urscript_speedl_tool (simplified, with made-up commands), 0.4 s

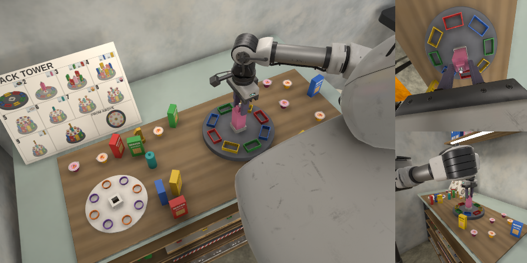R 97 726 667, 0 100 0, -42 0 91, 34. Base. Camera 862, -4 78 62, 100 6 0

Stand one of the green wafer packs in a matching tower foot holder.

speedl(in_tool([0.011, 0.007, -0.107, 0.00, 0.00, -0.16]), a=5)
rq_move(176)
set_base([0.000, 0.000, 0.000])
